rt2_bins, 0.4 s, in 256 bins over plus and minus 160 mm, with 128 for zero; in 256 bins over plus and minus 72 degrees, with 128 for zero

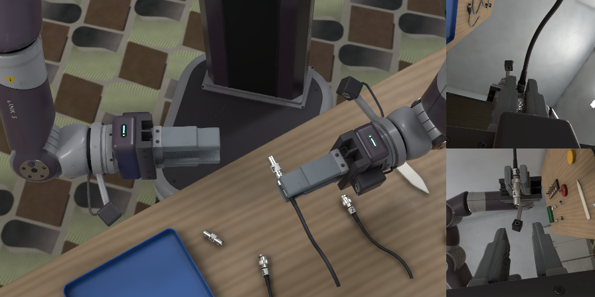R 430 86 221, -30 95 -6, 1 -6 -100, 30. L 457 198 211, 66 -75 7, 8 16 98, 13. Camera 844 258 1079, -43 -16 -89, -26 96 -5

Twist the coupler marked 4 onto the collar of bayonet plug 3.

0 135 103 133 107 121 130 174 125 127 115 151 144 139 254
